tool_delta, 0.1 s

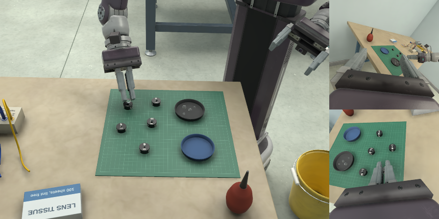R -77 572 670, 21 67 -72, -96 0 -28, 11. L 327 456 698, -67 14 -73, -74 -25 63, 94. Camera 1464, 2 68 74, 100 -3 0

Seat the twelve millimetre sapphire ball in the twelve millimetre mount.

R495501503500500500497 L500500500500500500500
